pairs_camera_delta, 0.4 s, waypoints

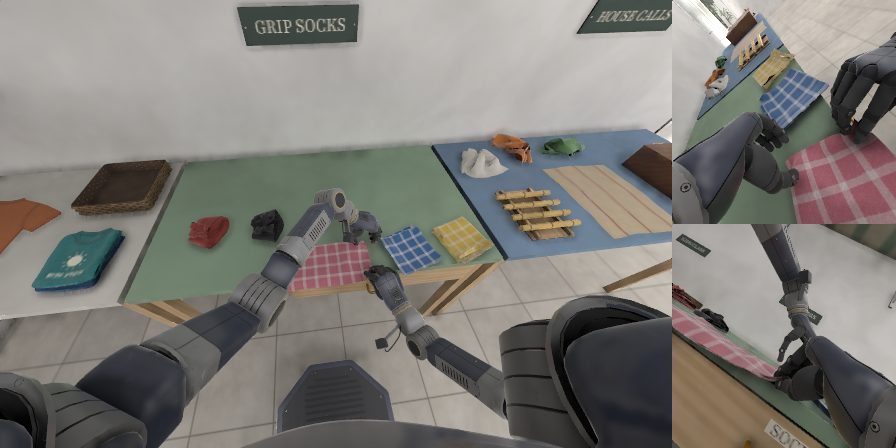R 107 164 728, -39 -24 89, -26 -90 -35, 0, tips 13 41 125, 22 51 126, 1 49 127, -13 47 122, -28 49 109. L 99 58 772, 0 61 79, -98 17 -13, 42, tips 15 -18 124, 21 -75 125, 4 -75 125, -12 -76 122, -28 -78 109. Base. Camera 1491, 0 -61 -79

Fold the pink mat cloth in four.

R: position x=+0 y=+1 z=+0 rotation rx=+0.5 ry=+0.0 rz=+0.0 thumb thumb_x=+6 thumb_y=+34 thumb_z=-18 index index_x=-3 index_y=-20 index_z=-9 middle middle_x=+4 middle_y=-11 middle_z=-6 ring ring_x=+0 ring_y=+1 ring_z=+0 little little_x=+0 little_y=+1 little_z=+0 | L: position x=-2 y=+8 z=+4 rotation rx=-0.2 ry=-0.1 rz=+1.4 grip=+4 thumb thumb_x=+0 thumb_y=+2 thumb_z=+0 index index_x=+0 index_y=-2 index_z=+0 middle middle_x=+0 middle_y=-3 middle_z=+0 ring ring_x=+0 ring_y=-2 ring_z=+0 little little_x=+0 little_y=-2 little_z=+0 | base forward=+0 left=+0 turn_left=+0.0
